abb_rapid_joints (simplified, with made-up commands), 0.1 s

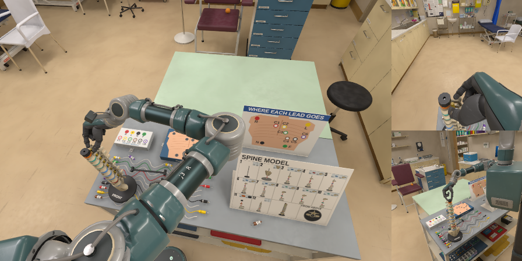R joints 79 54 -88 110 113 -42 9, 449 -7 384, -43 44 -79, 70 71 1, 8, tips 15 30 125, 15 64 126, 6 43 74, -10 40 66, -21 39 60. Torso joints 896. Base. Camera 20 -324 969, 57 -8 -82, -20 -98 -5
MoveAbsJ [79.1,53.8,-88.2,110.4,113.4,-42.1,8.9], v10, fine, tool0;
g_MoveTo 8.1;
Set_thumb [14.8,30.3,124.8];
Set_index [15.2,63.8,126.0];
Set_middle [6.5,43.1,74.4];
Set_ring [-10.1,40.4,66.1];
Set_little [-21.3,39.0,59.7];
Set_torso [896.2];
Set_base [0.0,0.0,0.0];

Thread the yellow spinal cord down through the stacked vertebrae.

MoveAbsJ [78.6,53.7,-88.4,110.5,113.0,-41.6,8.9], v40, fine, tool0;
g_MoveTo 8.7;
Set_thumb [14.6,30.0,124.8];
Set_index [15.0,63.7,125.9];
Set_middle [6.4,43.0,74.1];
Set_ring [-10.1,40.6,66.1];
Set_little [-21.1,39.0,59.6];
